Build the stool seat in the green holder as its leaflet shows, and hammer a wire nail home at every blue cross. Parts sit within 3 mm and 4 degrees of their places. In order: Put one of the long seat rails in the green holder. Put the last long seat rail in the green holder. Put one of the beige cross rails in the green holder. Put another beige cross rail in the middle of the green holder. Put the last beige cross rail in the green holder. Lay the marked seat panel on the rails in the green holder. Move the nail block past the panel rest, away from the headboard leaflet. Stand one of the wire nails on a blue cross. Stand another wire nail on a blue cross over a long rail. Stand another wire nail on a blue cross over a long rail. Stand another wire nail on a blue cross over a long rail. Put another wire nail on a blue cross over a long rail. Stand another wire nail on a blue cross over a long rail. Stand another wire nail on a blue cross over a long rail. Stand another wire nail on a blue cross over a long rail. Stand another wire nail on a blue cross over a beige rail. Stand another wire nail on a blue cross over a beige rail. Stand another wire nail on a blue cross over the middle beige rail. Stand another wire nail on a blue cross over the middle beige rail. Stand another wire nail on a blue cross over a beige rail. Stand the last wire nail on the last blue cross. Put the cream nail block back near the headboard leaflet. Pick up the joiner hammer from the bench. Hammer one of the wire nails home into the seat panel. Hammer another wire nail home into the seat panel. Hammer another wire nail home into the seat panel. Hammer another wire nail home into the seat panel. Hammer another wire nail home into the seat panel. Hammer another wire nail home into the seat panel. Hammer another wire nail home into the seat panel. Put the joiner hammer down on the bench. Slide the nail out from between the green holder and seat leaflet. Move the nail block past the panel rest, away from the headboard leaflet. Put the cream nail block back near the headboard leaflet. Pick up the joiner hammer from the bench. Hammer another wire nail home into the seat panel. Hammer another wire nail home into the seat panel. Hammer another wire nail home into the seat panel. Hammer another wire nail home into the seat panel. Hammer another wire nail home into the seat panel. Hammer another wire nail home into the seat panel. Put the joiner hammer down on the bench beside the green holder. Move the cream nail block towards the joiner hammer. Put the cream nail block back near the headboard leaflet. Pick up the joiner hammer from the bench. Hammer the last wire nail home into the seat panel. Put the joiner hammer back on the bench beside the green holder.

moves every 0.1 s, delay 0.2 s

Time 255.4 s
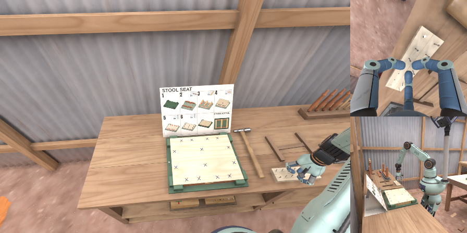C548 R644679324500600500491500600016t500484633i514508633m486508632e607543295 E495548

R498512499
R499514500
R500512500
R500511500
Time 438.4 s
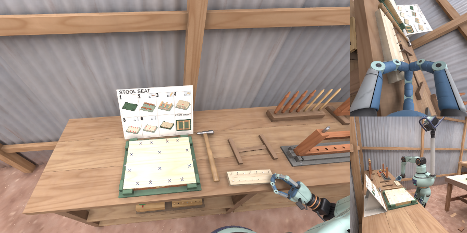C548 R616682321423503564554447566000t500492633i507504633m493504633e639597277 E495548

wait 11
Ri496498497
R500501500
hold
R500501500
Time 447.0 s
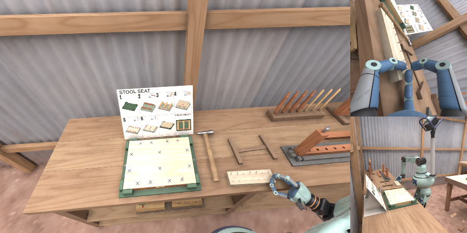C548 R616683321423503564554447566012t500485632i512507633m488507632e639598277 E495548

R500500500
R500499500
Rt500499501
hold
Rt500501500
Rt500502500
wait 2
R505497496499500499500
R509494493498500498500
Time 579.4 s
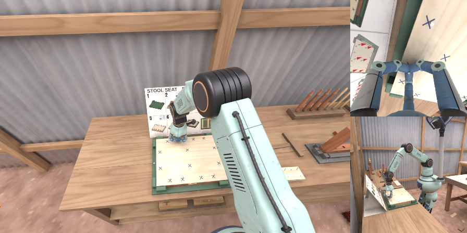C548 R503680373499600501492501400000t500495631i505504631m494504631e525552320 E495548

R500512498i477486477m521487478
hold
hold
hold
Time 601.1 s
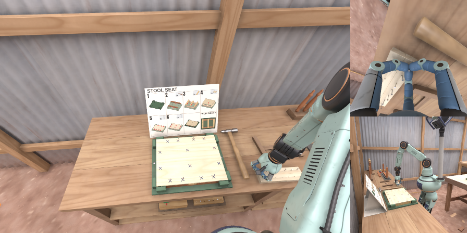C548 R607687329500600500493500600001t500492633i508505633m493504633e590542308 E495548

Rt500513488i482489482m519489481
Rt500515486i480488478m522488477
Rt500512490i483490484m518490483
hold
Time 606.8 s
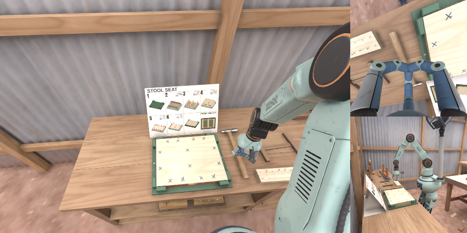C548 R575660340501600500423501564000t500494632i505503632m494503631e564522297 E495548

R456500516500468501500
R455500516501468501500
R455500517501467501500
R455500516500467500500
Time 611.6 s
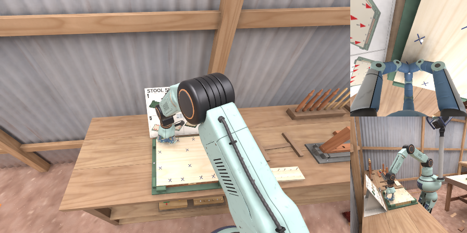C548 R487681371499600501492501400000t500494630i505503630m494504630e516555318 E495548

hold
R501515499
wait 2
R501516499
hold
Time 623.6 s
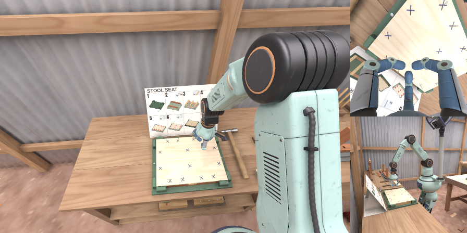C548 R536661355499600501406499466016t500484632i513508632m486508632e543528304 E495548

R549500484499532499500
R548501484500533499500
R548500485500533499500
R548500485500533500500
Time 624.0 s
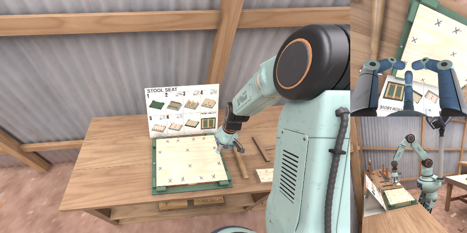C548 R558661348500600500401500515016t500484632i513508632m486508632e554525301 E495548

R549500484500533500500
R549500484499533499500
R549500484499533499500
R548500484499533499500
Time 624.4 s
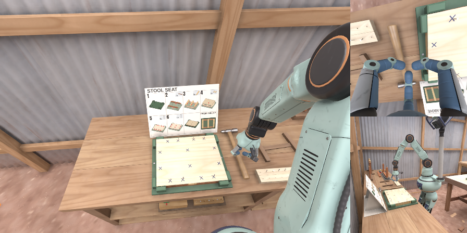C548 R579661341499600501421499561016t500484632i513508632m486508632e565523299 E495548

R548500484500532499500
R549502485500532499500
R546508486500531499500
R541516487500528499500
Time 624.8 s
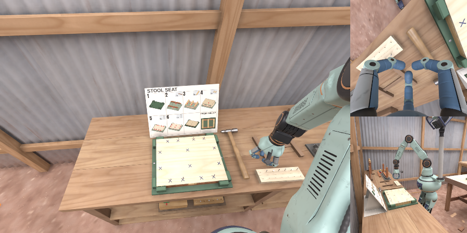C548 R601661334500600500461500592016t500484632i513508632m486508632e576524296 E495548

R525528492500517499500
R508537497499506500500
R501534500
R500524501
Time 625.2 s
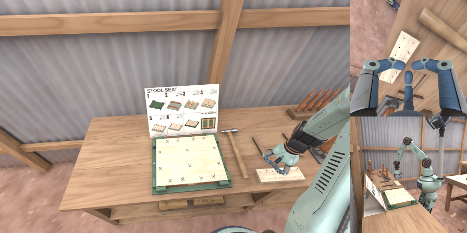C548 R615670330500600500493500600016t500484632i513508632m486508632e587530297 E495548

R499512499
R499504499
hold
hold
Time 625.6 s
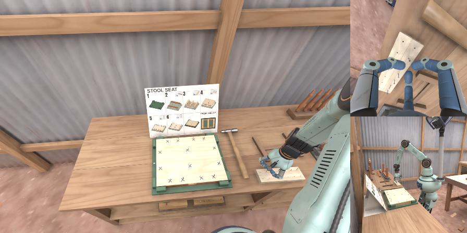C548 R615679330500600499493501600016t500484632i513508632m486508632e591537303 E495548

hold
hold
hold
R500499501
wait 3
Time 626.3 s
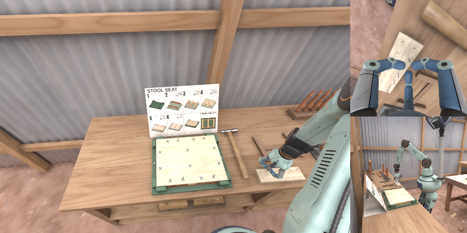C548 R615679330500600500493500600016t500484632i513508632m486508632e591537303 E495548

R500506499
R500512498
R500514499
R500512500
R500511500
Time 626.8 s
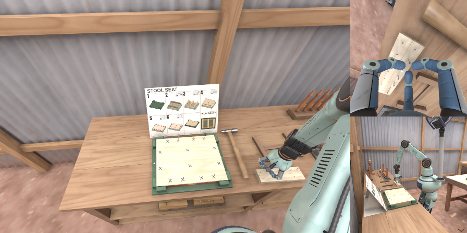C548 R615681330500600499493501600016t500484632i513508632m486508632e592539304 E495548

R500510500
R500506500
hold
hold
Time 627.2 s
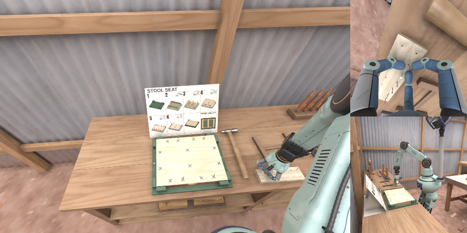C548 R615686330500600499493501600016t500484632i513508632m486508632e594543306 E495548

Rt500505500i496498500m504498500
hold
Ri496498500m504498500
Rt500504500i496497500m504497500
Rt500504500i496497500m504497500
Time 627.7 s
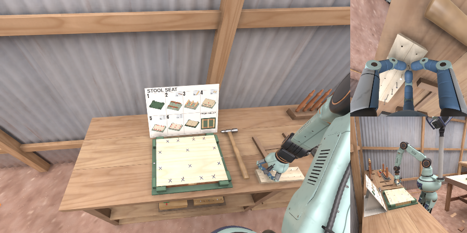C548 R615687330500600500493500600011t500487632i511507632m488507633e594543306 E495548

Rt500504500i496497500m504497500
Rt500504500i496498500m504498500
Rt500501500i499500500m501500500
Rt500502498i497498497m503498497
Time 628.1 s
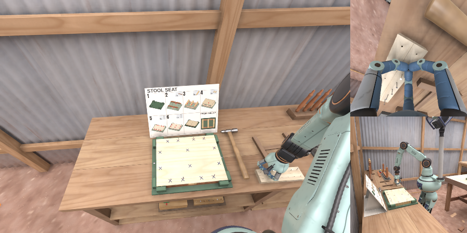C548 R615687330500600500493500600001t500492632i507504633m492504633e594543306 E495548

Rm504498496
Rt500503498i495497496m505497496
Ri496497497m505498497
hold
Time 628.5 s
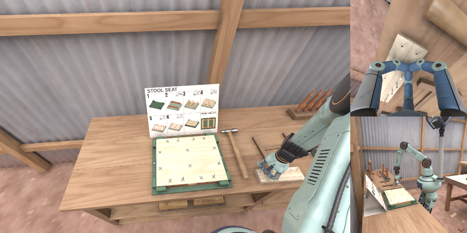C548 R615687330500600500493500600000t500492632i506504633m493504633e594543306 E495548

hold
Rt500508495i490494492m511494492
Rt500514489i482489483m518490483
Rt500519484i477486475m524487474
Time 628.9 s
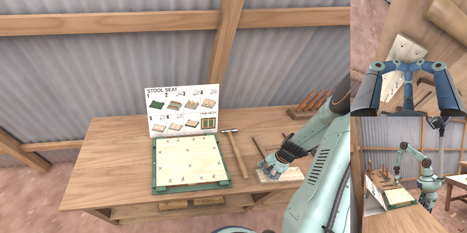C548 R615687330500600500493500600000t500492633i506504633m493504633e594543306 E495548

hold
R500498500
R500496500
R500496500i477486475
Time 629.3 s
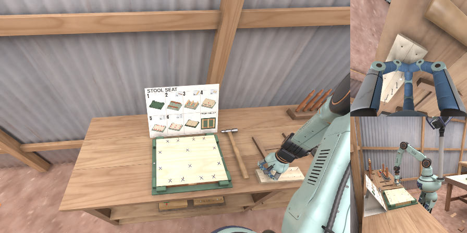C548 R615687330500600500493500600000t500494632i505504632m494503632e594543306 E495548

R500496500
hold
R500499500
hold
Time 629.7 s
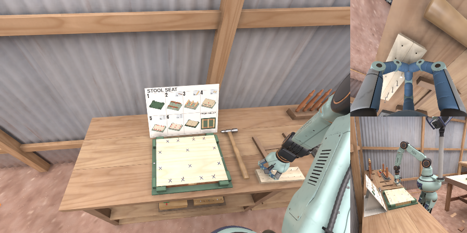C548 R615685330500600500493500600000t500494632i505504632m494503632e593542305 E495548

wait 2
R500493500
R500484500
R500474500
R499467500
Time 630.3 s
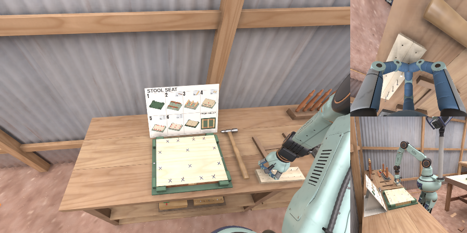C548 R615684330500600500493500600000t500494632i505504632m494503632e593541305 E495548

R496457501500501500500
R489452502500503500500
R468466505500509500500
R447485509500516500500
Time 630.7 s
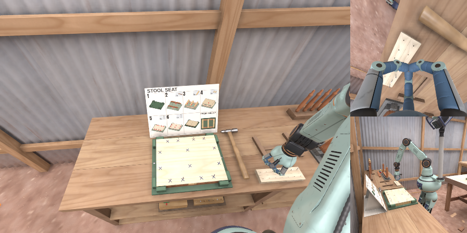C548 R614669330500600500494500600000t500494632i505504632m494503632e587530298 E495548

R438497512499519500500
R436500512499519501500
R436501511500519501500
R436501512501520501500
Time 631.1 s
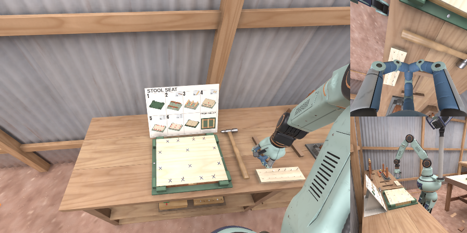C548 R598660333501600500510500599000t500494632i505504632m494503632e573522294 E495548

R436501511500520501500
R436500512500520501500
R436500512500519501500
R435501512500519501500
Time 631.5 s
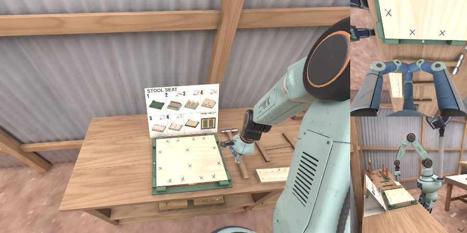C548 R567660338501600500542500591000t500494632i505504632m494503632e559521296 E495548

R435501512500520501500
R436501512501520501500
R436501512501520501500
R436501511500519501500
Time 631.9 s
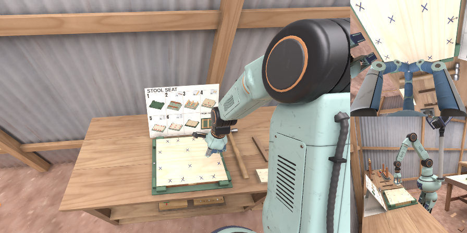C548 R539660342501600499567500574000t500494632i505504632m494503632e545522298 E495548

R436501511500519501500
R435501512500520501500
R436501512500520501500
R438503511500519501500
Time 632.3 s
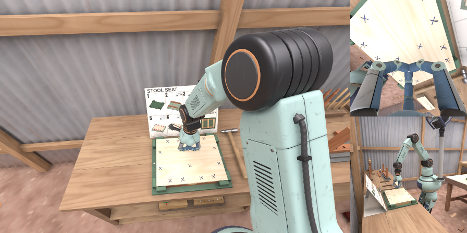C548 R511660347501600500586499552000t500494632i505504632m494503632e531527300 E495548

R444510510501517501500
R454518508501514501500
R473527505500508501500
R492532502
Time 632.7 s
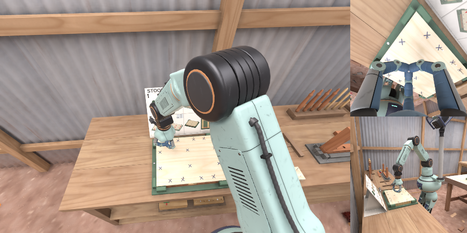C548 R485661351501600500597499525000t500494632i505504632m494503632e518535303 E495548

R500529501
R501522500
R500512500
hold
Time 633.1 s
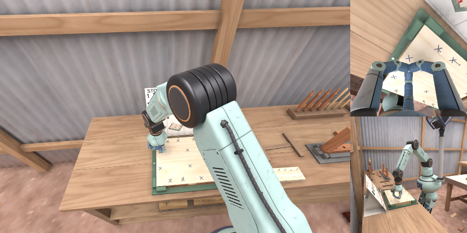C548 R478672353501600499598500518000t500494632i505504632m494503632e511544308 E495548

hold
hold
hold
R500505499
R501510499
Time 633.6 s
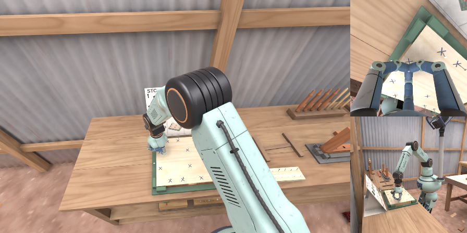C548 R478677353500600500598500518000t500494632i505504632m494503632e511546309 E495548

R501510499
R500507500
R500507500
R500510500
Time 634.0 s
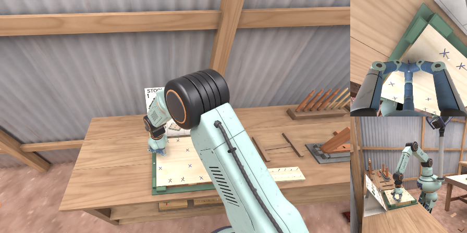C548 R478679352500600500598500518000t500494632i505504632m494503632e510548310 E495548

R501512500
R501513499
R501512499
hold
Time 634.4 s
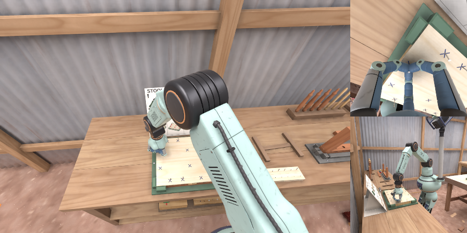C548 R477680353500600500598500518000t500494631i505504631m494504632e510549311 E495548

hold
hold
hold
hold
hold
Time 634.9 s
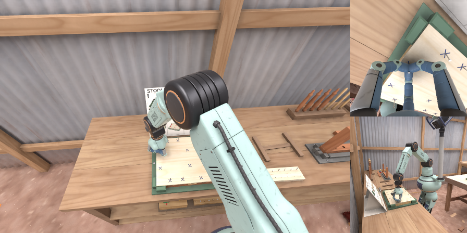C548 R478680353499600500598501518000t500494631i505504631m494504632e510549311 E495548

R501513499
hold
R501514499
R501515499
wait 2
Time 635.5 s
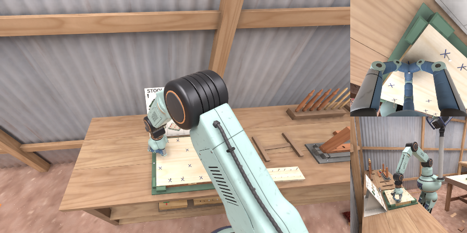C548 R477680353499600500598501518000t500494631i505504631m494504631e509549311 E495548

hold
hold
hold
hold
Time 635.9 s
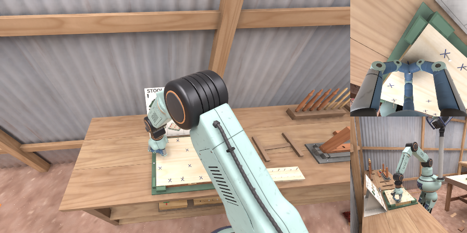C548 R478681353499600500598501518000t500495630i505504630m494503631e509549311 E495548

R500514499
hold
hold
R500515499
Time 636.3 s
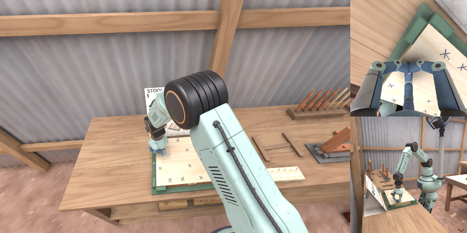C548 R478681353499600500598501518000t500495630i505504630m494503631e509549311 E495548

hold
R500515498
hold
hold
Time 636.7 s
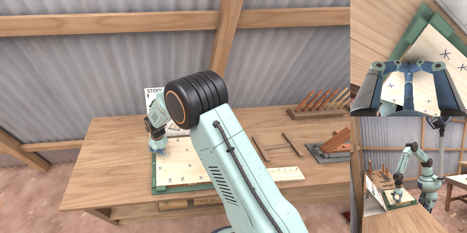C548 R478681353499600500598501518000t500495630i505504630m494504631e509549311 E495548

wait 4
R499516499
hold
hold
R499516498
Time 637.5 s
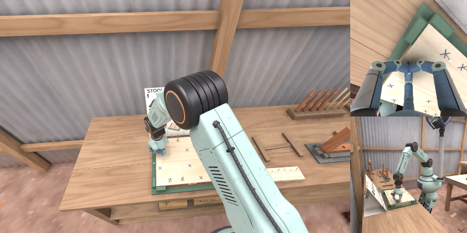C548 R478681353499600500598501518000t500495630i505504630m494504631e509549311 E495548

hold
hold
hold
hold
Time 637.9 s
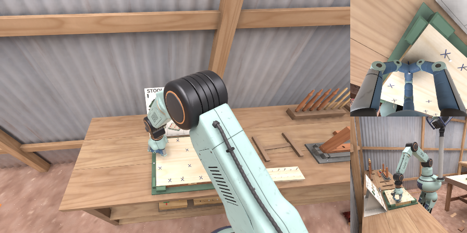C548 R477681353499600500598501518000t500495630i505504630m494504630e509549311 E495548

hold
hold
R499517499
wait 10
R499518499
hold
hold
Rt500516488i477485478m523486478
hold
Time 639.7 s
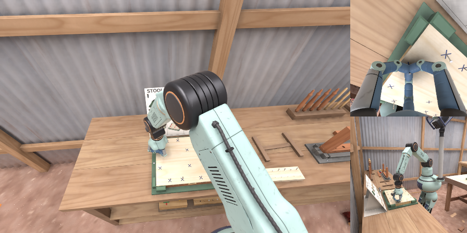C548 R477681353499600500598501518000t500495629i505504630m494504630e509550311 E495548

hold
hold
Rm523486477
hold
hold
R499517499
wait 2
R499518498
hold
R500519498
hold
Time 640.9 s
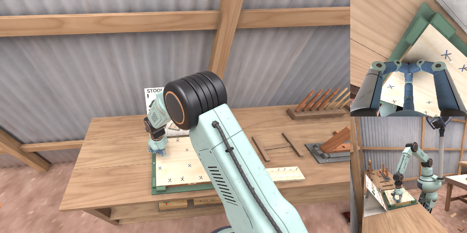C548 R477681353499600500598501518000t500495629i505504630m494504630e509550311 E495548

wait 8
R500519498
hold
hold
hold
hold
hold
hold
R500514499
R500510499
R500506499
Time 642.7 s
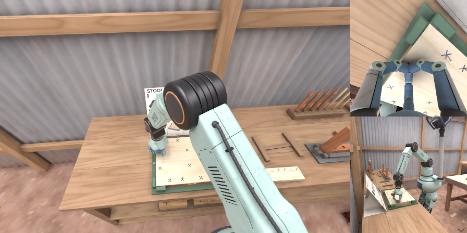C548 R477682353499600501598501518000t500495629i505504630m494504630e509550312 E495548

R500503499t500516487
R500502499i477486476
R500501499
hold
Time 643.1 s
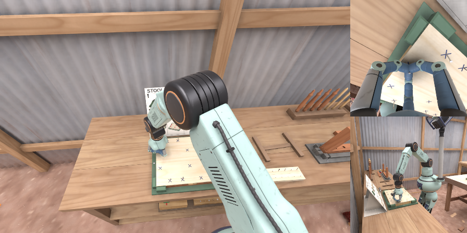C548 R478681353500600500598500518000t500495631i505504631m494503631e510549310 E495548

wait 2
Rt500509493i487492489m513493489
Rt500501500i499500500m501500500
Rt500498500i502501500m498501500
Rt500496500i504502500m497502500
Rt500491501i507504500m493504500
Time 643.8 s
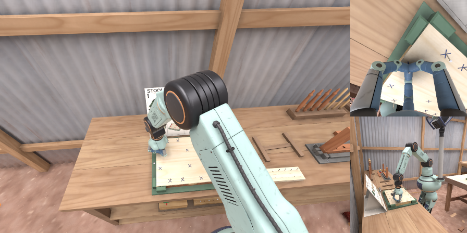C548 R478681352500600500598500518000t500495631i505504631m494503632e510549310 E495548

Rt500489501i508504500m493504500
Rt500491502i506503501m495503501
Rt500497501i503501501
R500500500
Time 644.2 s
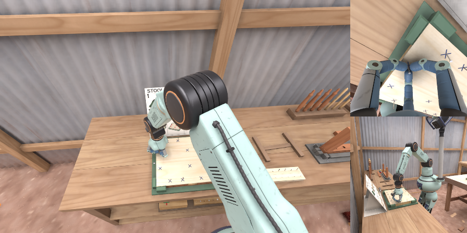C548 R478681352500600500598500518011t500486632i511507632m488507632e510549310 E495548

R500499500t500501500
R500498500t500501500
hold
hold
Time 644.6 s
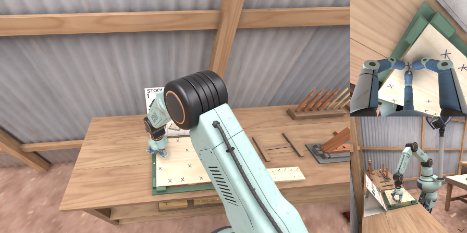C548 R478681352500600500598500518017t500483633i514508632m486508633e510549310 E495548

hold
R500490499
R500477499
R500464500
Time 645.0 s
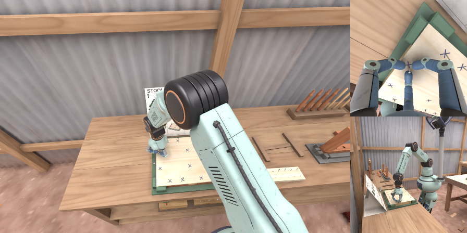C548 R478680352500600499598500518016t500484633i514508633m486508633e510549310 E495548

R504458500500499500500
R522465496500494500500
R543479492500488500500
R556491491499484500500
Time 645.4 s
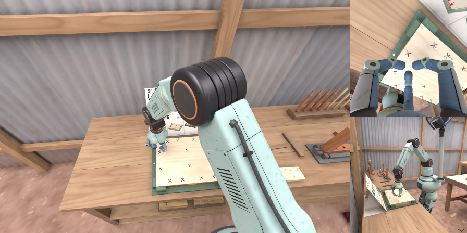C548 R480664352500600500598500520016t500484633i514508633m486508633e514539305 E495548

R560497491499482499500
R561500490500482499500
R561501490500482499500
R561500490499482499500
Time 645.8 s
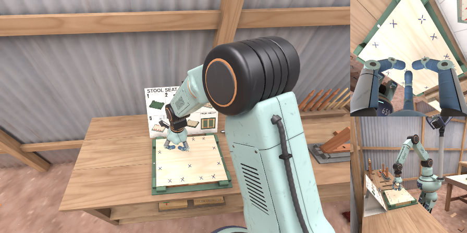C548 R504660348500600500590500543016t500484633i514508633m486508633e526529301 E495548

R561500490499482500500
R562500490500482500500
R562500490500482499500
R561501490500482499500
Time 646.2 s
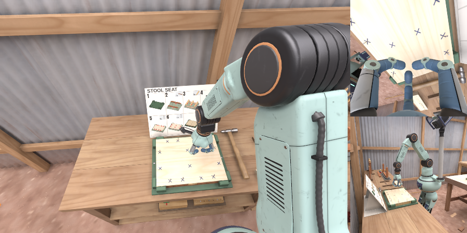C548 R531660344499600500575501566016t500484633i514508633m486508633e540524300 E495548

R561501490500482499500
R561500490500482499500
R561500490500482499500
R562500490499482499500
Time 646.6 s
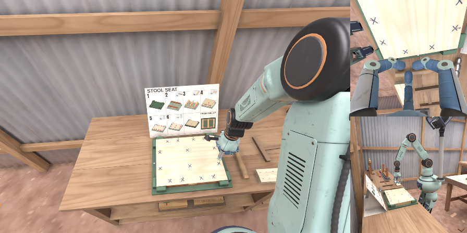C548 R558660340499600500554500584016t500484633i514508633m486508633e554522298 E495548

R562501490499482499500
R561501491500483499500
R561500491500482499500
R562500491500482499500
